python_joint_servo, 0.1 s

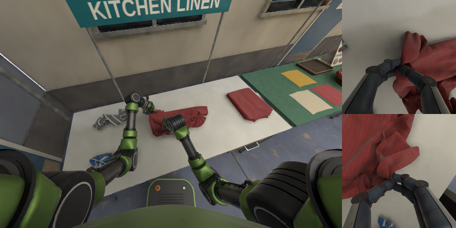R joints -31 2 114 5 -76 163, 474 4 911, 9 -9 -99, -69 -72 0, 0, tips 0 -18 142, 12 -6 142, -12 -7 143. L joints 1 19 91 41 -95 93, 632 162 911, 25 0 -97, 1 -100 0, 0, tips 0 5 144, 12 -5 148, -12 -10 143. Torso joints 648. Base. Head 0 55. Camera 106 1 1643, 57 0 -82, 0 -100 0
right.servo_j([-0.539, 0.038, 1.989, 0.079, -1.323, 2.838])
right.gripper.move(0.000)
right.move_thumb(0.000, -0.018, 0.142)
right.move_index(0.012, -0.006, 0.142)
right.move_middle(-0.012, -0.007, 0.143)
left.servo_j([0.024, 0.334, 1.582, 0.708, -1.652, 1.620])
left.gripper.move(0.000)
left.move_thumb(0.000, 0.005, 0.144)
left.move_index(0.012, -0.005, 0.148)
left.move_middle(-0.012, -0.010, 0.143)
torso.move(0.648)
base.move(0.000, 0.000, 0.000)
head.move(0.000, 0.960)

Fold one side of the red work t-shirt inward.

right.servo_j([-0.518, 0.065, 2.060, 0.058, -1.419, 2.805])
right.move_thumb(0.000, 0.005, 0.131)
right.move_index(0.012, -0.022, 0.132)
right.move_middle(-0.012, -0.024, 0.131)
left.servo_j([0.073, 0.300, 1.730, 0.689, -1.688, 1.714])
left.move_thumb(0.000, -0.007, 0.138)
left.move_index(0.012, 0.012, 0.140)
left.move_middle(-0.012, -0.010, 0.144)
head.move(-0.001, 0.957)
